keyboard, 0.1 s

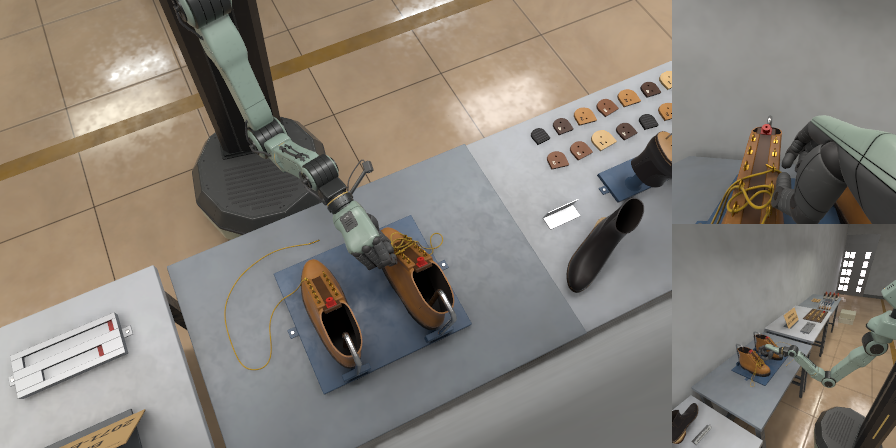R 115 1104 382, 63 68 -36, 7 -51 -86, 0, tips 22 42 129, 24 71 131, 8 52 89, -14 48 80. Camera 1236, -2 92 39, 100 2 0

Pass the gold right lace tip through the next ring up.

> d1
